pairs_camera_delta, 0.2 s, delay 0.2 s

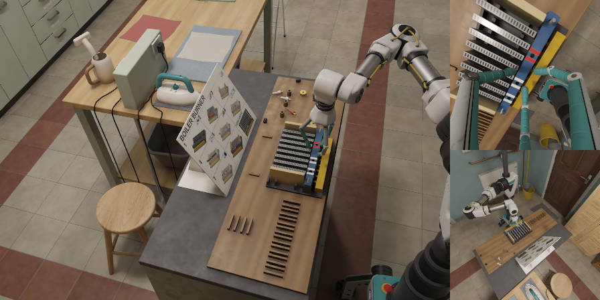R 330 -9 1454, 5 66 75, 94 23 -26, 41, tips 0 -27 200, 23 13 199, -23 14 199. Base. Camera 1202, -7 -67 -74

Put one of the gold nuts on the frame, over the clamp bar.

position x=+8 y=-71 z=+35 rotation rx=+1.4 ry=+18.1 rz=+19.8 grip=+1 thumb thumb_x=+0 thumb_y=+0 thumb_z=+0 index index_x=+0 index_y=+0 index_z=+0 middle middle_x=+0 middle_y=+0 middle_z=+0 | base forward=+0 left=+0 turn_left=+0.0
